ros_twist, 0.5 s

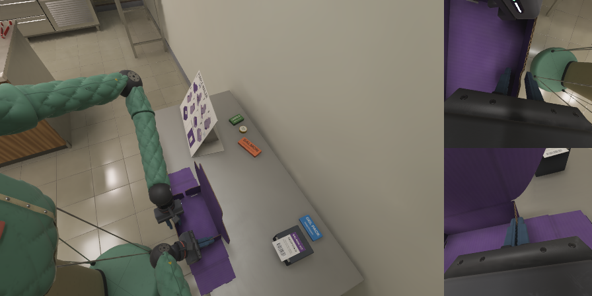R 589 -124 863, 89 1 -46, 1 -100 0, 2. L 473 5 846, 3 -31 -95, -100 -1 -2, 30. Base. Camera 529 -328 1814, 25 53 -81, 91 -41 2

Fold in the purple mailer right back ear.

right_twist: {linear: {x: 0.000, y: 0.000, z: 0.000}, angular: {x: 0.00, y: 0.00, z: 0.00}}
right_gripper: {position: 0.000}
left_twist: {linear: {x: -0.001, y: -0.001, z: 0.051}, angular: {x: -0.05, y: -0.05, z: 0.19}}
left_gripper: {position: 0.032}
cmd_vel: {linear: {x: 0.000, y: 0.000}, angular: {z: 0.000}}
